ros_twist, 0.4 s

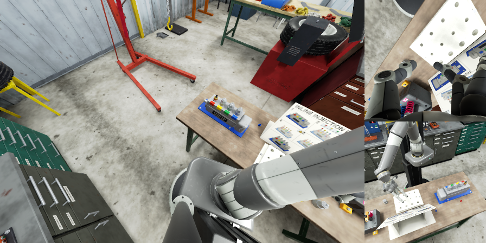R 265 -441 163, 0 1 -100, 95 32 1, 42, tips 0 -33 176, 30 125 157, 0 32 178, -30 125 157. Base. Camera 2 179 820, 46 17 -87, 35 -94 0

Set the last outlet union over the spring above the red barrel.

twist: {linear: {x: -0.115, y: -0.186, z: -0.079}, angular: {x: -0.01, y: 0.01, z: 0.13}}
gripper: {position: 0.042}
thumb: {thumb_x: 0.000, thumb_y: 0.000, thumb_z: 0.000}
index: {index_x: 0.000, index_y: 0.000, index_z: 0.000}
middle: {middle_x: 0.000, middle_y: 0.000, middle_z: 0.000}
ring: {ring_x: 0.000, ring_y: 0.000, ring_z: 0.000}
cmd_vel: {linear: {x: 0.000, y: 0.000}, angular: {z: 0.000}}
